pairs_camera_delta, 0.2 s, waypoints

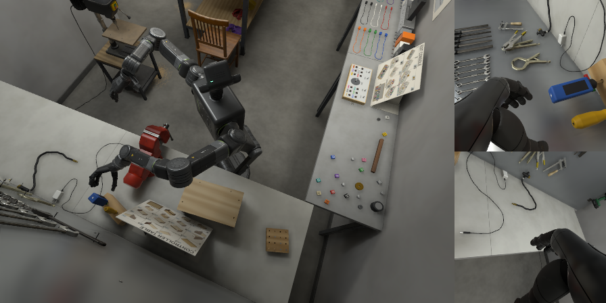R -565 -310 1289, -7 26 96, -88 43 -18, 96, tips 15 -12 123, 21 105 124, 4 106 125, -13 107 121, -28 104 102. L -591 167 1115, -24 96 16, 96 26 -8, 72, tips 15 -4 124, 21 -91 125, 4 -90 125, -13 -91 122, -27 -92 108. Base. Camera 1380, -1 -41 -91

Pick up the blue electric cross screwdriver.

R: position x=+1 y=+0 z=-1 rotation rx=+0.1 ry=+0.0 rz=+0.0 grip=-1 thumb thumb_x=+0 thumb_y=+0 thumb_z=+0 index index_x=+0 index_y=+0 index_z=+0 middle middle_x=+0 middle_y=+0 middle_z=+0 ring ring_x=+0 ring_y=+0 ring_z=+0 little little_x=+0 little_y=+1 little_z=+0 | L: position x=+1 y=+0 z=-1 rotation rx=+0.0 ry=-0.1 rz=+0.1 grip=-1 thumb thumb_x=+0 thumb_y=+0 thumb_z=+0 index index_x=+0 index_y=+0 index_z=+0 middle middle_x=+0 middle_y=+0 middle_z=+0 ring ring_x=+0 ring_y=+0 ring_z=+0 | base forward=+6 left=-2 turn_left=-2.0
